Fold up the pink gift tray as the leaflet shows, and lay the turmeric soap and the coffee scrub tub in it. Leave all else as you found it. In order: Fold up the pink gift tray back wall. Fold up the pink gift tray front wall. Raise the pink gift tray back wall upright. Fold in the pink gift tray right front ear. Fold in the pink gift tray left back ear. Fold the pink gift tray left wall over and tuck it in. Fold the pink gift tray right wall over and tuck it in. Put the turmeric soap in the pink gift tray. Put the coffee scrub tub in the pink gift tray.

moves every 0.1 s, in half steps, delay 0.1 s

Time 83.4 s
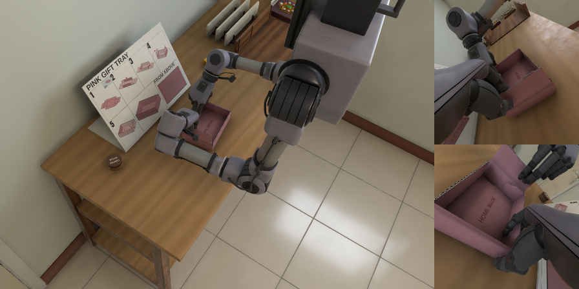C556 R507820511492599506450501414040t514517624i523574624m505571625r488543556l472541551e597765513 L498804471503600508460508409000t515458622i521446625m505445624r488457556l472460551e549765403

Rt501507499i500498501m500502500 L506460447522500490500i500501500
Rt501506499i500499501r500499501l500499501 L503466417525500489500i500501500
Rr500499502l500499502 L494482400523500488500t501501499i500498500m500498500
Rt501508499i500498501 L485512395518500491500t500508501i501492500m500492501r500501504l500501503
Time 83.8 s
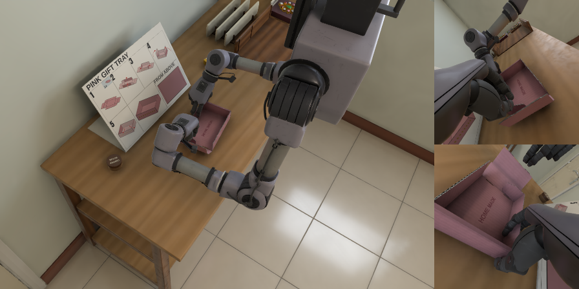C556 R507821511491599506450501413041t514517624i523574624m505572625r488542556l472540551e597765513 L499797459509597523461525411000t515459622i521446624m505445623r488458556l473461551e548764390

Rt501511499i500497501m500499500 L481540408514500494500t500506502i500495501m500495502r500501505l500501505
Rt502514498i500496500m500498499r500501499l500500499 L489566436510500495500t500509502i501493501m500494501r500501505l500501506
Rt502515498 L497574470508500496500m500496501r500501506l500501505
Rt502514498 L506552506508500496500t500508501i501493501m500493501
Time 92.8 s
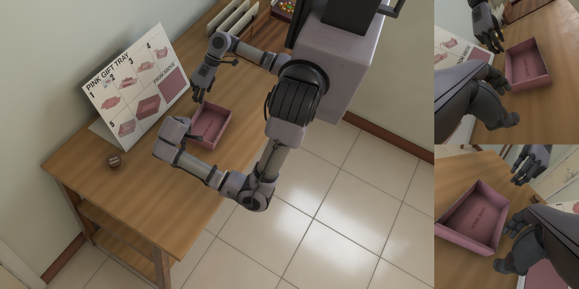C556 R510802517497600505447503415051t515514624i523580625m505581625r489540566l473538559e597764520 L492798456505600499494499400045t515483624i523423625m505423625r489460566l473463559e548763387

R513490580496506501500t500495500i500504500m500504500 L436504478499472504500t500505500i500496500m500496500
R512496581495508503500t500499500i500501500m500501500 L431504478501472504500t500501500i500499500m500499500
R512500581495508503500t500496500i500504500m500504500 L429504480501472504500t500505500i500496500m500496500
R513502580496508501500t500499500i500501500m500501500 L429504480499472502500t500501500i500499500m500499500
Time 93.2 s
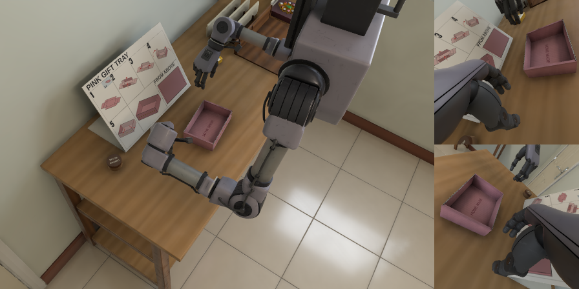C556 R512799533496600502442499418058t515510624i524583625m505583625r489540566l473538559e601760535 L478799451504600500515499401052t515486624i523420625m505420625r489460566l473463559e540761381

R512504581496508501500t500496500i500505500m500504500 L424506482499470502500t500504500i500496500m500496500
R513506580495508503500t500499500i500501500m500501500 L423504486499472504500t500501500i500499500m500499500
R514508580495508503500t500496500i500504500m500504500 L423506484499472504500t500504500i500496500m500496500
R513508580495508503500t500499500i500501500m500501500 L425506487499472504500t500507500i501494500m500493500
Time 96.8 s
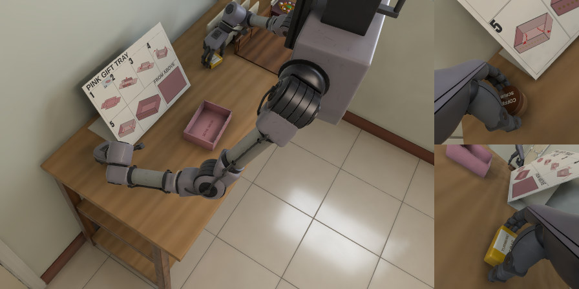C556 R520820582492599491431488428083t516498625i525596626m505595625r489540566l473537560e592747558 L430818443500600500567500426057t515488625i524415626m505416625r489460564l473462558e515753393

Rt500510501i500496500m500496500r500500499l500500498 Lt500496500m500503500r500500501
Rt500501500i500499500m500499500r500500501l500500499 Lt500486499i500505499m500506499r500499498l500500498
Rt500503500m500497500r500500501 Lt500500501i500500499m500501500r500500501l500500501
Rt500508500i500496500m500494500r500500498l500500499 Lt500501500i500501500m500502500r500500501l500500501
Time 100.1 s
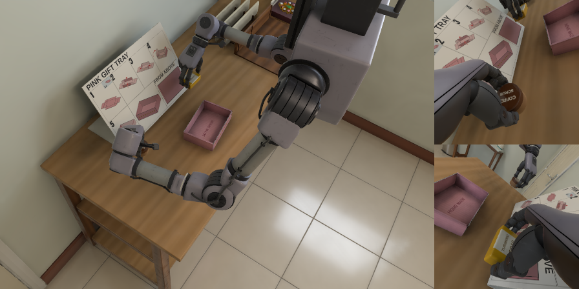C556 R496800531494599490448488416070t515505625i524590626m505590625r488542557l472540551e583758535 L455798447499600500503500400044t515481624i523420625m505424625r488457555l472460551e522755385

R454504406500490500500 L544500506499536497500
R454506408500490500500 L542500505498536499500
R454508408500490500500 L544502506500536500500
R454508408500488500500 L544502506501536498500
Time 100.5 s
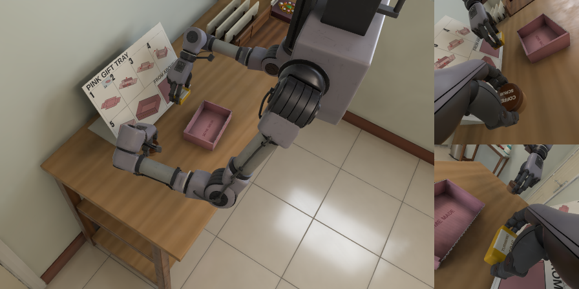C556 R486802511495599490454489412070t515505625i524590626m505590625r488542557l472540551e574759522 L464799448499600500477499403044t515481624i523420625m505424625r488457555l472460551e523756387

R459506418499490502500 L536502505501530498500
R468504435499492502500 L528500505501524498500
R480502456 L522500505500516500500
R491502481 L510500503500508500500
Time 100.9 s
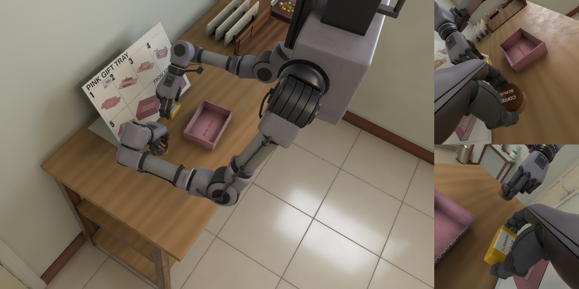C556 R478803495495599489461488409070t515505625i524590626m505590625r488542557l472540551e565756511 L472799449499600500457500410044t515481624i523420625m505424625r488457555l472460551e525758390

L502500501
hold
hold
R500498500 B496499500
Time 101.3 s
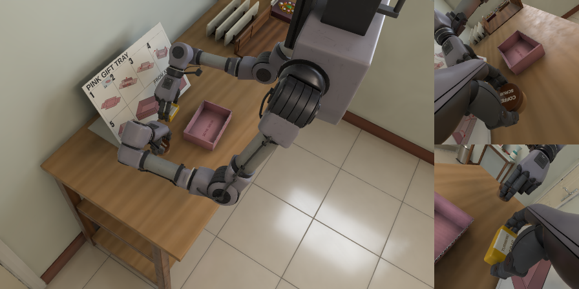C556 R478803494495599489460488409070t515505625i524590626m505590625r488542557l472540551e564756509 L472799449499600500456500410044t515481624i523420625m505424625r488457555l472460551e526758390

B485495500
B470489500
B456484500
B450483500
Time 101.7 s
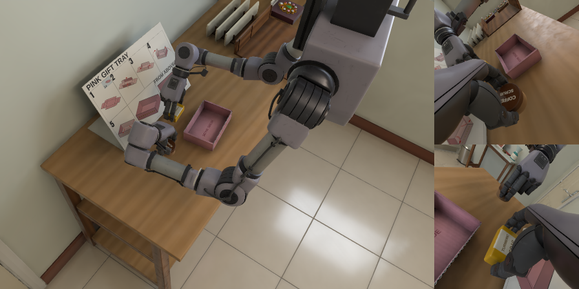C556 R486803493495599489460488409070t515505625i524590626m505590625r488542557l472540551e570756509 L480799449499600500456500410044t515481624i523420625m505424625r488457555l472460551e532758390

B450483500
B457485500
B470489500
B484494500
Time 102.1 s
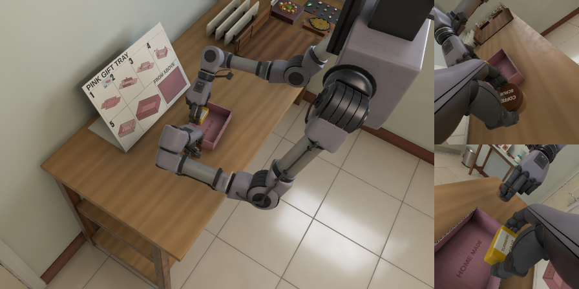C556 R508803491495599489460488409070t515505625i524590626m505590625r488542557l472540551e591756507 L502799447500600500456500410044t515481624i523420625m505424625r488457555l472460551e553758388

hold
hold
hold
hold
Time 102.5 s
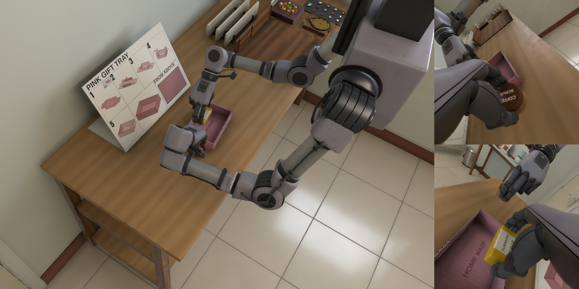C556 R509803491495599489460488409070t515505625i524590626m505590625r488542557l472540551e596756507 L504799447499600500456500410044t515481624i523420625m505424625r488457555l472460551e557758388

hold
hold
R499514502500502500500
R503530505
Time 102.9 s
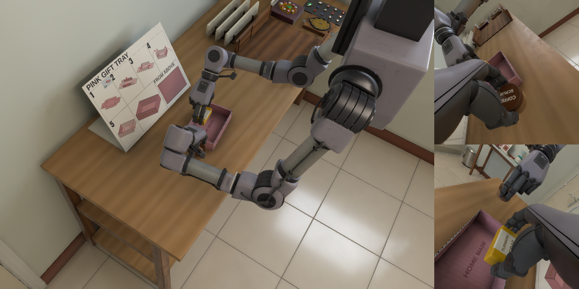C556 R509803491495599489460488409070t515505625i524590626m505590625r488542557l472540551e595756507 L504799447499600500456500410044t515481624i523420625m505424625r488457555l472460551e557758388

R503542505500502500500
R498546506
R494546505
R493540502
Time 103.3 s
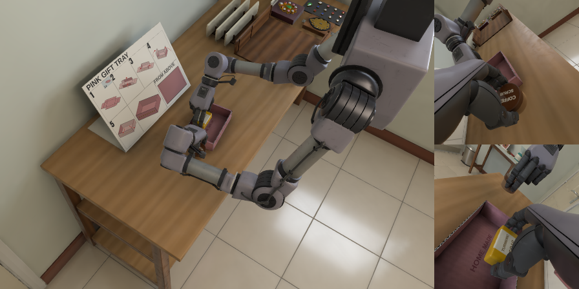C556 R509813492495599489459488409070t515505625i524590626m505590625r488542557l472540551e595756508 L504799447499600500456500410044t515481624i523420625m505424625r488457555l472460551e557758388

R496530501
R497522501
R497512501
R497506501t501517499i500493500m500491499r500501499l500501500
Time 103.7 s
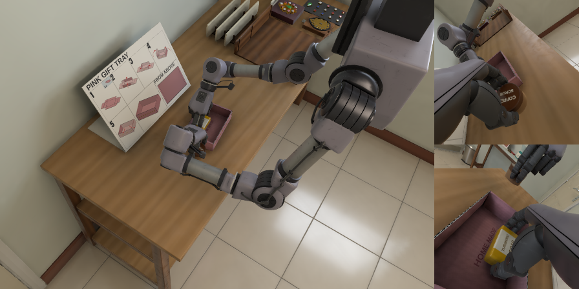C556 R509819493495599489459488409070t515505625i524590626m505590625r488542557l472540551e593754510 L504799447499600500456500410044t515481624i523420625m505424625r488457555l472460551e557758388

Rt500506500i500498500m500497500r500501500l500501500
R500502500t500499500i500501500m500501500r500499500l500499500
Rr500499501l500499500
Ri500501500m500501500
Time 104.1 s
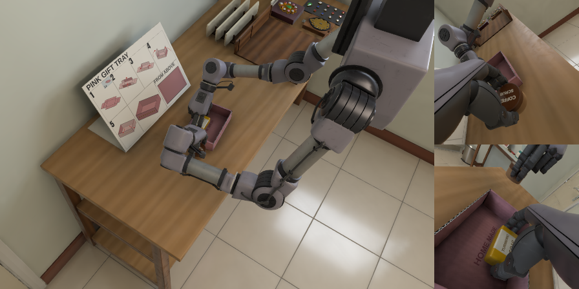C556 R508819493495599489459488410073t515503625i525592625m505591625r488542556l472540551e593754510 L504799447500600500456500410044t515481624i523420625m505424625r488457555l472460551e557758388

Rt500499500i500501500m500501500
Rt500497500i500503500m500503500
Rm500503500
Rt500497500
Ri500499500
R502498501t500498500i500499500
R500496500
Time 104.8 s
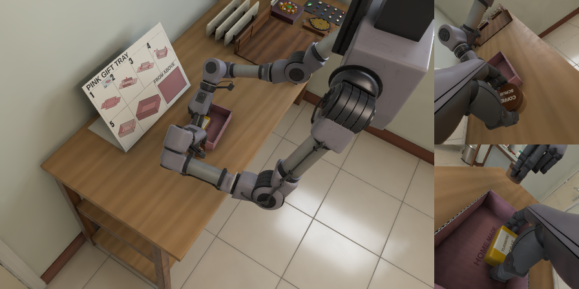C556 R508819493495599489459488409079t515500625i525594626m505595625r488542557l472539551e593754510 L504799447499600500456500410044t515481624i523420625m505424625r488457555l472460551e557758388

R500490500r500499502l500499502
R500468500i500501500r500499505l500499504
R504446501t500498500i500503500m500502500r500499505l500499506
R515434511498502499500t500497500i500504500m500503500r500499506l500499505
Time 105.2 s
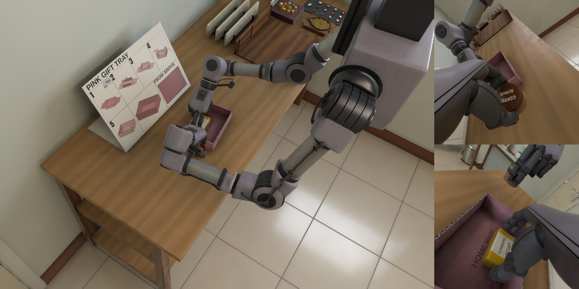C556 R509815493495599489459488409081t515499625i525594626m505595625r489541560l473538554e594755510 L504799447500600500456500410044t515481624i523420625m505424625r488457555l472460551e557758388

R533434523t500498500i500502500m500502500l500499504
R555444538500504500500t500496500i500504500m500504500r500500503
R569458547500506500500t500498500i500502500m500502500r500500502l500500502
R580468553498506499500t500495499i500504500m500505500
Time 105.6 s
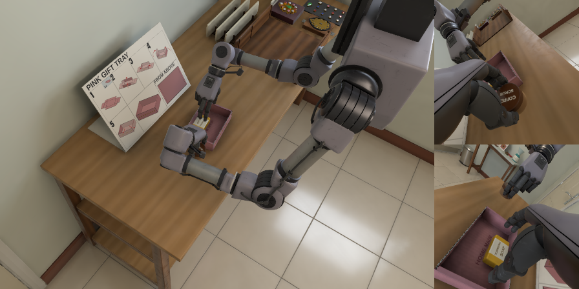C556 R517802499494599489457488411089t515494625i525599626m505599625r489540565l473537559e601759510 L504799447500600500456500410044t515481624i523420625m505424625r488457555l472460551e557758388

R579476555498504499500t500498500i500501500m500502500
R581482557499506497500t501495499i500504499m500505500
R582484558499506497500t501496499i500504499m500505500
R582488558498506499500
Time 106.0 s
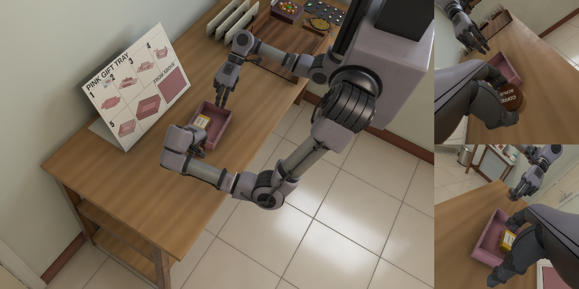C556 R534796510494599489453487413096t515490624i526603625m505603625r489540566l473538560e618762517 L504799447500600500456500410044t515481624i523420625m505424625r488457555l472460551e557758388

R581490557500506500500
R581492555500506500500
R583494556498506499500 L501500503
R582494558498506499500 L509500519
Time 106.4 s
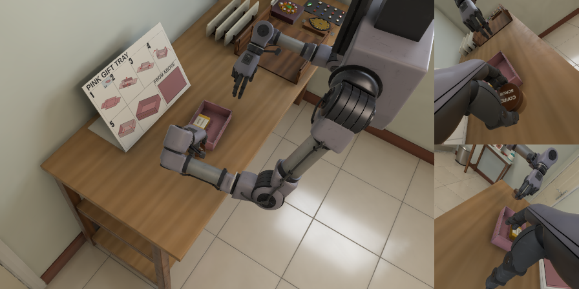C556 R551794522492599489449486415096t515488623i526606624m505606625r489540566l473538560e636761530 L504799447500600500456500410044t515481624i523420625m505424625r488457555l472460551e557758388

R579496556500506500500 L516498541
R570496550500506500500 L526496565
R553498538 L532498577500502500500
R527500519 L533498582
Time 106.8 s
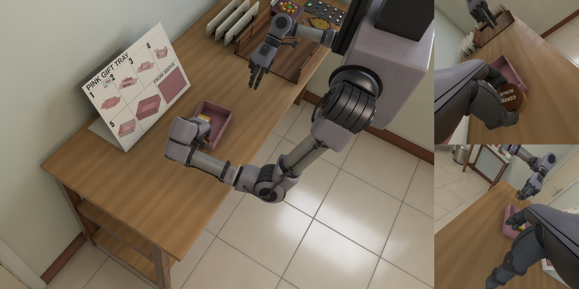C556 R566793532492599488446486417096t515488623i526606624m505606625r489540566l473538560e655753543 L508799457500600500456500410044t515481624i523420625m505424625r488457555l472460551e559759394

R508500507 L533498582
L533498582
L533502582500502500500
L534506584
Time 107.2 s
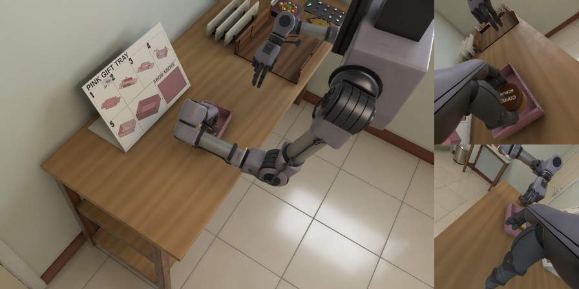C556 R569793534492599488446486417096t515488623i526606624m505606625r489540566l473538560e659750546 L515799474499600500455500411044t515481624i523420625m505424625r488457555l472460551e565761409

L531516575
L519544546
L507570517
L502574501500500500500
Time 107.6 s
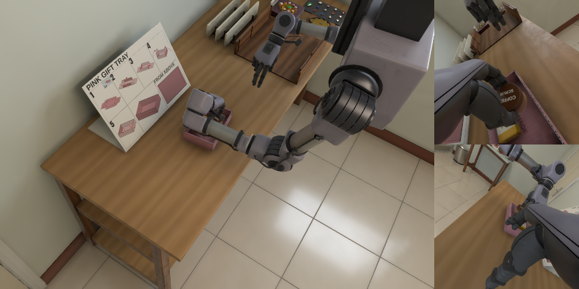C556 R569793534492599489446486417096t515488623i526606624m505606625r489540566l473538560e659750546 L520805487500600500454500411044t515481624i523420625m505424625r488457555l472460551e569760421

L501560498
L500538500
L498526499t503483497i499510499m500507499
L499514497t501494500i500503500m500502500
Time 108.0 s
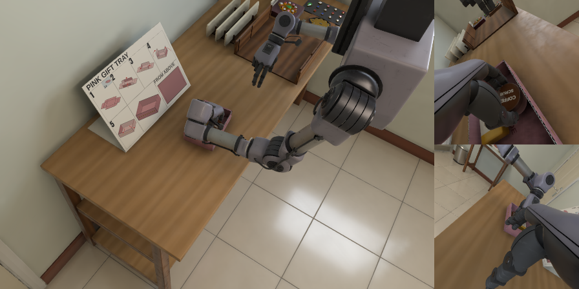C556 R569793534492599488446486417096t515488623i526606624m505606625r489540566l473538560e659750546 L520817487500600500454500411044t515481624i523420625m505424625r488457555l472460551e569760421

Lt499500500i500501500m500501500
L500502500t499499500i500501500m500500499
Li500501500m500501500
Lm500501500
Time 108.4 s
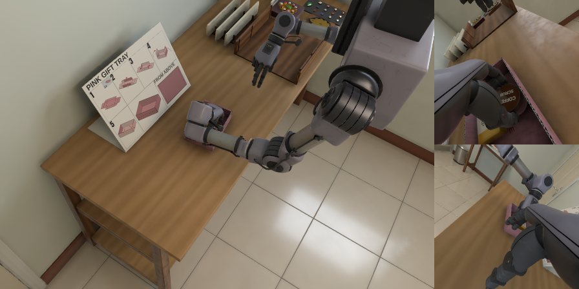C556 R569793534492599488446486417096t515488623i526606624m505606625r489540566l473538560e659750546 L520818487500600500454500411047t515483625i524420625m505423625r488457555l472460551e568760420

hold
Lt501500500i500498500m500498500
Lt501502500i500496500m500496500
Lt501502499m500496499
hold
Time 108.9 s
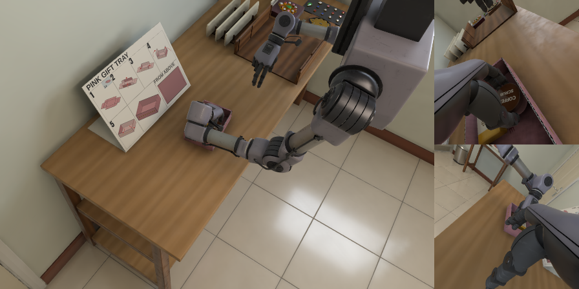C556 R569793534492599488446486417096t515488623i526606624m505606625r489540566l473538560e659750546 L520818487500600500454500411050t515484625i524417626m505421625r488457555l472460551e568760420

Lt500503500m500499500r500501503l500501503
Lt500506500i500497500m500496501r500503506l500501504
Li500498500r500502508l500501504
Li500499500r500502506l500501505
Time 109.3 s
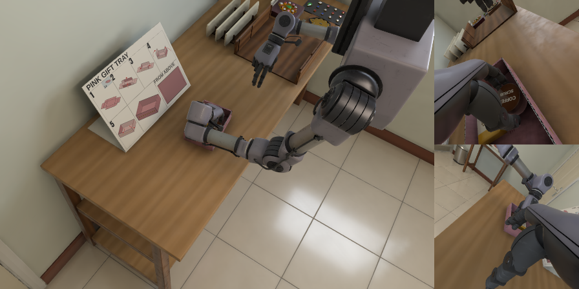C556 R569793534492599488446486417096t515488623i526606624m505606625r489540566l473538560e659750546 L520818487500600500454500411057t515488624i524415626m505417625r489459559l473461554e568760420

Li500502500r500500505
L500496500l500501504
L500488500
L500468500
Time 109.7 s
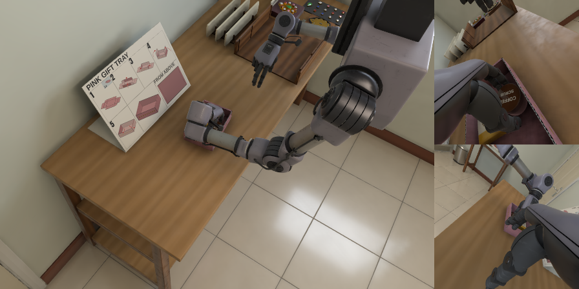C556 R569793534492599488446486417096t515488623i526606624m505606625r489540566l473538560e659750546 L520817487500600500454500411060t515490624i524416626m505416626r489460565l473462559e568760420

L501448498t500502500i500499500m500499500
L501434484501498498500t500503500i500497500m500497500
L501434465503496497500t500501500i500499500m500499500
L500444439503494497500t500504500i500496500m500496500
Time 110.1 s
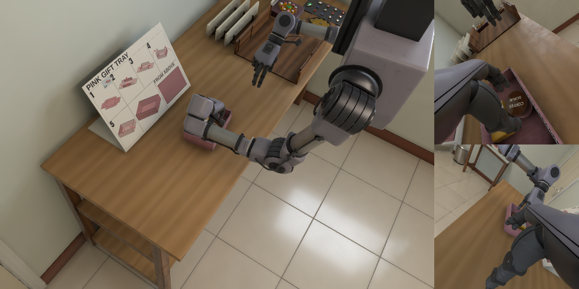C556 R569793534492599488446486417096t515488623i526606624m505606625r489540566l473538560e659750546 L521806485500600501455501411063t515492624i524414626m505414626r489460566l473462560e570761420

L501456423505492497500t500501500i500499500m500499500
L503468413505490497500t500505500i500496500m500496500
L504476407505488497500t500501500i500499500m500499500
L503482404505488497500t500504500i500496500m500496500
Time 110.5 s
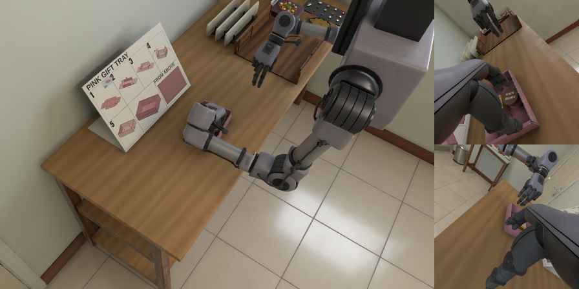C556 R569793534492599488446486417096t515488623i526606624m505606625r489540566l473538560e659750546 L521797469501600504461504408069t515495624i524411626m505411626r489460566l473462560e572763406

L504486403505490497500t500501500i500499500m500499500
L502490402506490495500t500504500i500496500m500496500
L503492404506488495500t500507500i501494500m500494500
L503494404505488497500m500494500
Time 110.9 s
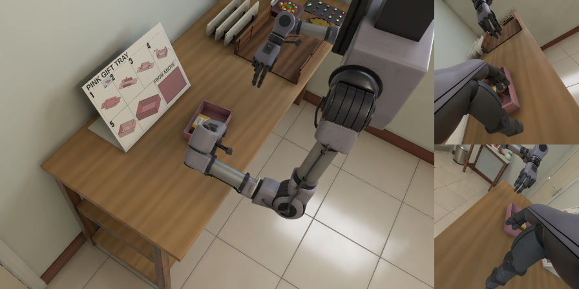C556 R569793534492599488446486417096t515488623i526606624m505606625r489540566l473538560e659750546 L522794449503600509468509406075t515498624i525408626m505408626r489460566l473462560e573762383

L502496406507490498500
L501496416505490497500
L501498437503492499500i500499500
L500500466
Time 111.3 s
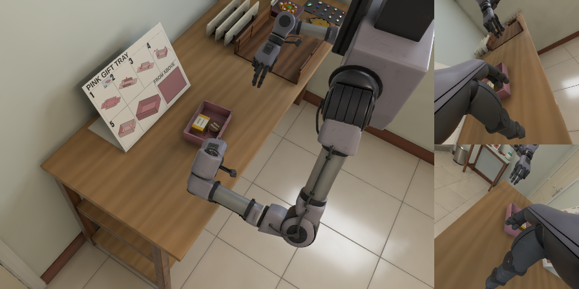C556 R569793534492599488446486417096t515488623i526606624m505606625r489540566l473538560e659750546 L523793431503599513476513404086t515504624i525403626m505403626r489460566l473462560e575753359

hold
hold
L500500500500500500500
hold
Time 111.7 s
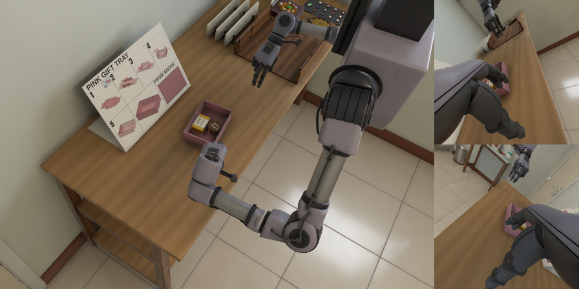C556 R569793534492599488446486417096t515488623i526606624m505606625r489540566l473538560e659750546 L523793429503599513477513404086t515504624i525403626m505403626r489460566l473462560e575750354

hold
hold
hold
hold
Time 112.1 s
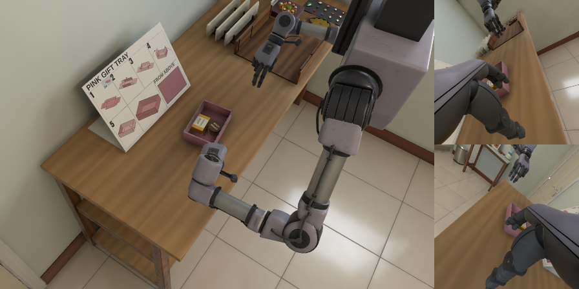C556 R569793534492599488446486417096t515488623i526606624m505606625r489540566l473538560e659750546 L523793428503599513477514404086t515504624i525403626m505403626r489460566l473462560e575750354

hold
hold
hold
hold
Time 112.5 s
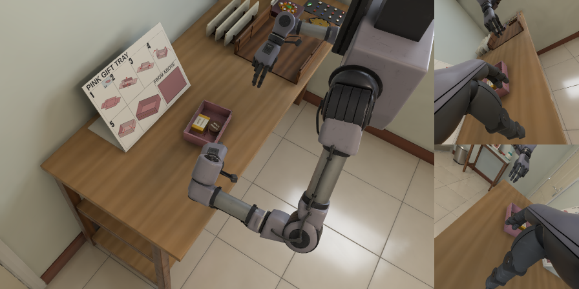C556 R569793534492599488446486417096t515488623i526606624m505606625r489540566l473538560e659750546 L523793428503599513477513404086t515504624i525403626m505403626r489460566l473462560e575750354

done
